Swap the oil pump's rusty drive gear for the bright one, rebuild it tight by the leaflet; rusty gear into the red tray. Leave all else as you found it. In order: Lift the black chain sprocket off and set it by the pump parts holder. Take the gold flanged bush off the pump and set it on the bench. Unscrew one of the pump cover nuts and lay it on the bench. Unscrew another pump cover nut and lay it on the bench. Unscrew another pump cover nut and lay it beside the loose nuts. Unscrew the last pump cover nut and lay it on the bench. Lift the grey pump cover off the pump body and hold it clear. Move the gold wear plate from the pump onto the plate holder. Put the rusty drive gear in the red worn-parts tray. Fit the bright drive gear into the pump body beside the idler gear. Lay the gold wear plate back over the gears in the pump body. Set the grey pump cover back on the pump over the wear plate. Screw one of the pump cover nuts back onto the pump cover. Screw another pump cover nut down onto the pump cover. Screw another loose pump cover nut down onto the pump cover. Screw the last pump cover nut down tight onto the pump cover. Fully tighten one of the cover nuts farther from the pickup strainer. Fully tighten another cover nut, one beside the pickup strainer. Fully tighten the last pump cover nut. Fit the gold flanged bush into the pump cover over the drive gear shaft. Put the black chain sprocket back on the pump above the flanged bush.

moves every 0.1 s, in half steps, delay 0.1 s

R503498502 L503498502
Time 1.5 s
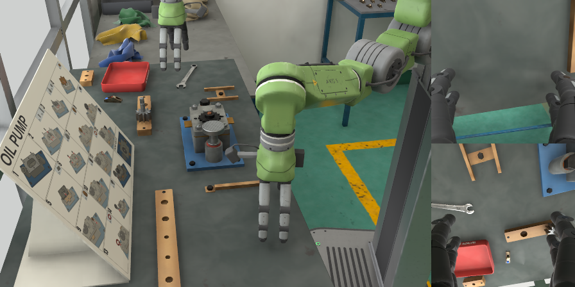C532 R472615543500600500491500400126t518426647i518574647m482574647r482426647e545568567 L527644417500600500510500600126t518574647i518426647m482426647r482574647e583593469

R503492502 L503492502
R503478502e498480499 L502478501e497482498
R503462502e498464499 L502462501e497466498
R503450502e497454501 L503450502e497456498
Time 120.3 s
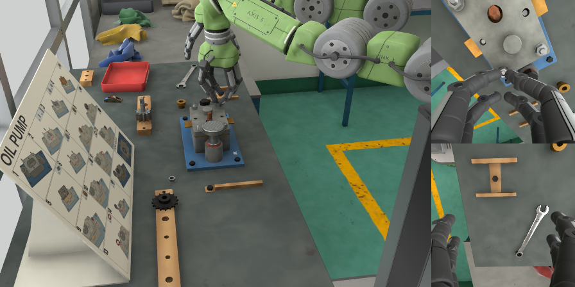C532 R497623569500600500401500487126t518426647i518574646m482574647r482425647e565580536 L504627505505600508417500556003t518510647i518490648m482492646r482508647e563578455

L504502498m500504500
Lt500495499i500508497m500505498r500494498
L501500498501500498500t500493497i500512496m500507496r500492495
Lm500507496
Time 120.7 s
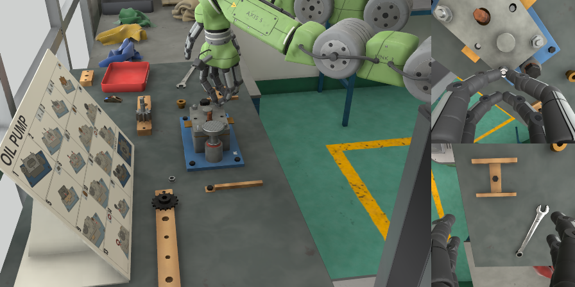C532 R497623569500600500401500487126t518426647i518574646m482574647r482425647e565580536 L504627505506600508421500561000t518508646i518492646m482493646r482506647e562578456

Lt500495498i500511496m500508496r500491495
L501502498500498500500t500495498i500512495m500509496r500490495
L501502498500496500500t500494498i500513494m500510495r500489495
L497502501500474500500i500514494m500512495r500488495
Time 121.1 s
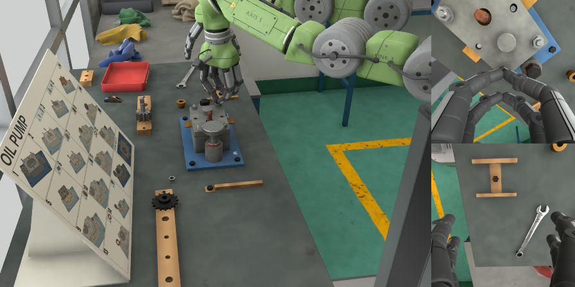C532 R497623569500600500401500487126t518426647i518574646m482574647r482425647e565580536 L504627505506599508420501560000t518507645i518493646m482494646r482505646e562578456

L493502503502434501500t500492497i500515493m500513494r500487494
L491502503502406501500t500492496i500517492m500514493r500485493
L487502501500398500500t500491496i500518491m500515493r500484492
L487502498500396500500t500490495i500519490m500516492r500483491e504502501
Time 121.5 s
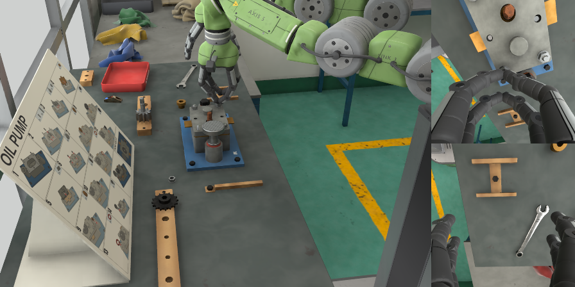C532 R497623569500600500401500487126t518426647i518574646m482574647r482425647e565580536 L502627505502599510401500516000t518506645i518493646m482494645r482505646e563577455

L488502497500396500500t500489494i500521489m500518491r500482490e504502501
Re499502502 L492500494500418500500t500491495i500518491m500516492r500484492e506496499
Lt500496498i500509495m500507496r500493496
L504500498502514501500t500503500i500499499m500498500r500503500
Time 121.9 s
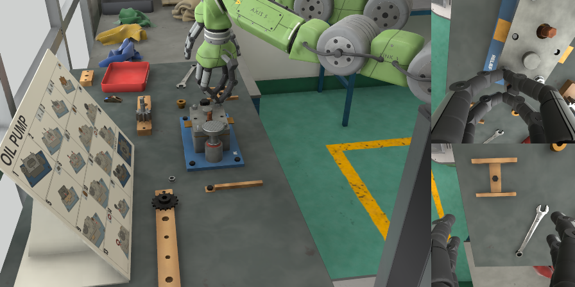C532 R497623569500600500401500487126t518426647i518574646m482574647r482425647e565580536 L500627505496600509411500455000t518507645i518493646m482494645r482505646e564577455

L510498500502562501500t500505501i500495500m500494501r500507501
L513498499500592500500t500506502
L516498498500602500500t501505502
L517500497500602500500t500497501i500503501m500504501r500495501
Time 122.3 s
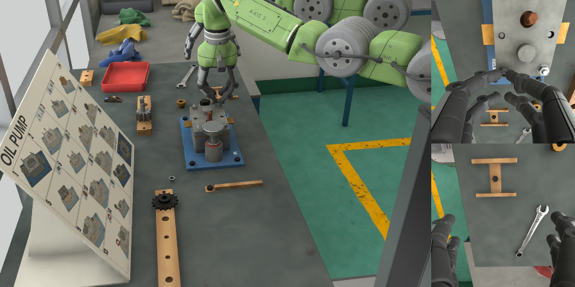C532 R497623569500600500401500487126t518426647i518574646m482574647r482425647e565580536 L502627505502600510401501510007t518512647i518489646m482489646r482511647e563578455

L516500494502602501500t500494500m500504500r500495500
L513500495502582501500t500499499i500505500m500505500r500494499
L508502496500544500500t500498499i500503499m500502499
L504502498500512500500t500492497i500512495m500511496r500489495
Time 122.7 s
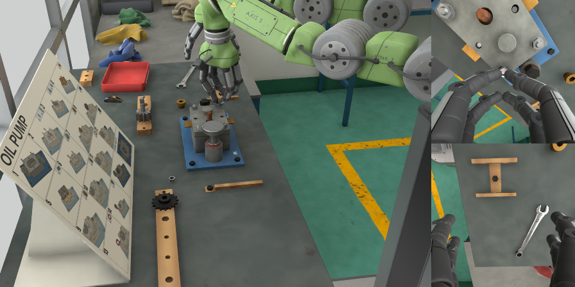C532 R497623569500600500401500487126t518426647i518574646m482574647r482425647e565580536 L504627505506599508422500562003t518510646i518491647m482492647r482507647e562579456

L501502498500496500500t500490497i500513495m500512495r500488495
L497502501500468500500i500513494m500512494r500487494
L493502503500432500500t500492497i500514494m500513494r500487494
L492502502500406500500t500492496i500515493m500514493r500485493
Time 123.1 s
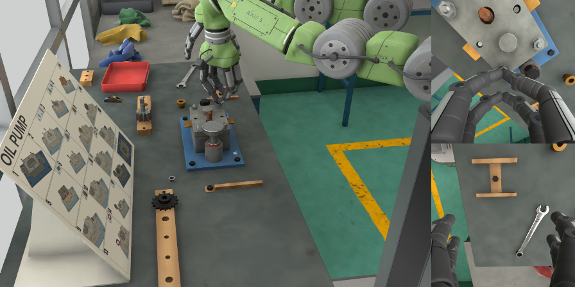C532 R497623569500600500401500487126t518426647i518574646m482574647r482425647e565580536 L504627505505600509413500550000t518506646i518492647m482494646r482505646e562579456

L488502499500396500500t500491495i500516492m500515493r500484492
L488502497500394500500t500490494i500517491m500516491r500483491
L489502495500394500500t500489494i500519490m500518491r500482490
L490502493500396500500
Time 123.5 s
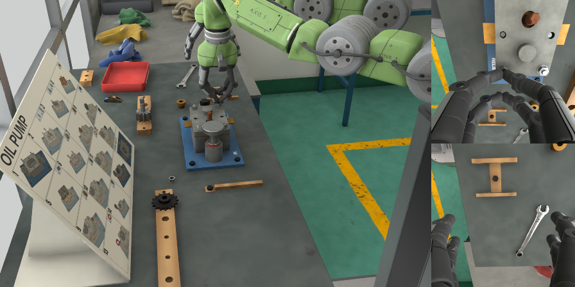C532 R497623569500600500401500487126t518426647i518574646m482574647r482425647e565580536 L500627505497600509405500470000t518506646i518493646m482494646r482505646e564576455

L491502489502396501500t500487493i500521489m500520489r500480489
L494502491502418501500t500486493i500522488m500521489r500479488
L500502493500458500500t500485492i500523487m500522488r500477487
L502502497t500484492i500524486m500523487r500476486
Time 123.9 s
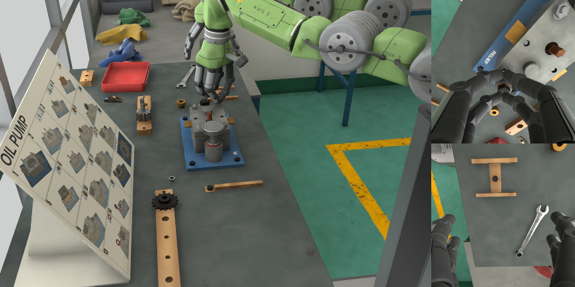C532 R497623569500600500401500487126t518426647i518574646m482574647r482425647e565580536 L498627504493600507435500424000t518506646i518493646m482494646r482505646e565574455

Lt500483491i500525485m500524486r500475485
L502502497500498500500i500527484m500525485r500474484
Lt500482490m500526484r500473484
Lt500481489i500529482m500528483r500472482
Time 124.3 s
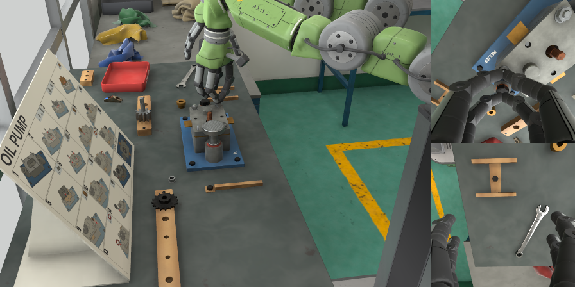C532 R497623569500600500401500487126t518426647i518574646m482574647r482425647e565580536 L498627504493600506435500424000t518506646i518493646m482494646r482504646e565574455

Lt500483491i500526485m500524486r500476485
Lt500493495i500513492m500511493r500489493
Lt500505500i500497499m500496500r500506500
Lt500510501i500491500m500490501r500512501
Lt500511502i500490501
Lt500511502
Lt500504500i500497500
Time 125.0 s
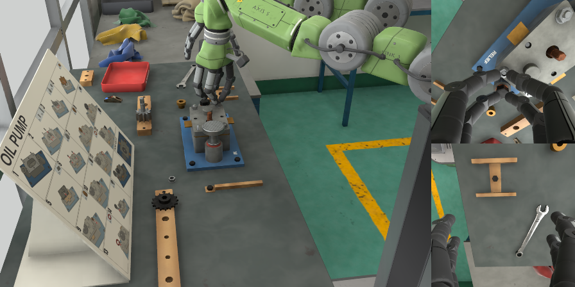C532 R497623569500600500401500487126t518426647i518574646m482574647r482425647e565580536 L498627504493600506436500423014t518516647i518485646m482486647r482514647e565574455

Lt501500500r500501500
L502496497500490500500t500498500
L501494496500472500500
L499492494500454500500t500499500i500500501
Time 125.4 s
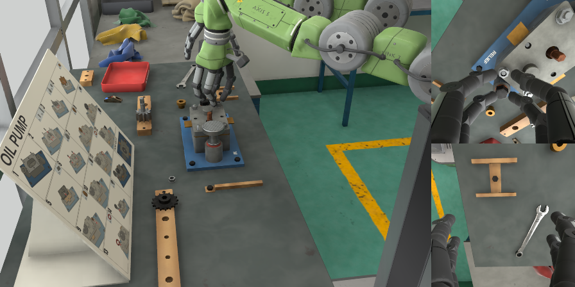C532 R497623569500600500401500487126t518426647i518574646m482574647r482425647e565580536 L498627504493600506440500420017t518517647i518484646m482484647r482516647e565574455

L498492492500438500500
L500492490500432500500
L501492488501434503500e498500503
L501492491501450503500e498508503
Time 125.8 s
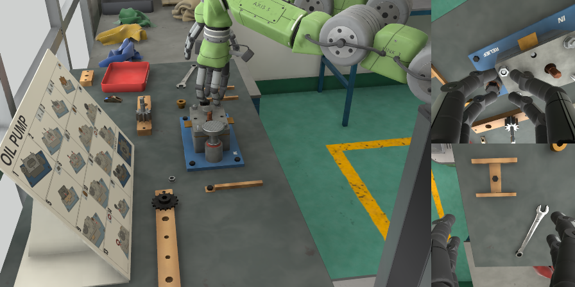C532 R497623569500600500401500487126t518426647i518574646m482574647r482425647e565580536 L497625502491600502480500402016t519516647i518484647m482484647r482516647e565572455

Re500494500 L503496495500476500500e495508504
hold
hold
L502500497500500500500
